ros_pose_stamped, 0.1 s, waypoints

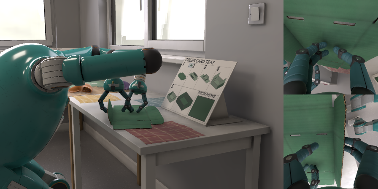R 372 -20 48, 1 -1 -100, -96 29 -1, 60, tips 0 -40 138, 12 38 139, -12 38 139. L 504 72 22, -31 -40 -86, 93 -32 -18, 13, tips 0 15 144, 12 -18 146, -12 -13 146. Base. Camera -37 -1405 365, 36 92 -17, 93 -36 -1
right_pose: {position: {x: 0.3717, y: -0.0205, z: 0.0479}, orientation: {x: -0.596, y: 0.803, z: -0.004, w: 0.001}}
right_gripper: {position: 0.0602}
right_thumb: {thumb_x: 0.0000, thumb_y: -0.0396, thumb_z: 0.1384}
right_index: {index_x: 0.0115, index_y: 0.0377, index_z: 0.1388}
right_middle: {middle_x: -0.0115, middle_y: 0.0379, middle_z: 0.1393}
left_pose: {position: {x: 0.5038, y: 0.0723, z: 0.0216}, orientation: {x: 0.774, y: 0.577, z: -0.251, w: 0.073}}
left_gripper: {position: 0.0131}
left_thumb: {thumb_x: 0.0000, thumb_y: 0.0150, thumb_z: 0.1440}
left_index: {index_x: 0.0115, index_y: -0.0179, index_z: 0.1462}
left_middle: {middle_x: -0.0115, middle_y: -0.0125, middle_z: 0.1456}
base: {forward: 0.0000, left: 0.0000, turn_left: 0.000}

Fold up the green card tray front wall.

right_pose: {position: {x: 0.3700, y: -0.0196, z: 0.0465}, orientation: {x: -0.598, y: 0.802, z: 0.002, w: -0.005}}
right_gripper: {position: 0.0611}
right_thumb: {thumb_x: 0.0000, thumb_y: -0.0399, thumb_z: 0.1383}
right_index: {index_x: 0.0115, index_y: 0.0385, index_z: 0.1389}
right_middle: {middle_x: -0.0115, middle_y: 0.0380, middle_z: 0.1393}
left_pose: {position: {x: 0.4988, y: 0.0743, z: 0.0086}, orientation: {x: 0.774, y: 0.576, z: -0.255, w: 0.062}}
left_gripper: {position: 0.0000}
left_thumb: {thumb_x: 0.0000, thumb_y: 0.0069, thumb_z: 0.1415}
left_index: {index_x: 0.0115, index_y: -0.0083, index_z: 0.1438}
left_middle: {middle_x: -0.0115, middle_y: -0.0068, middle_z: 0.1434}
base: {forward: -0.0005, left: 0.0000, turn_left: 0.000}
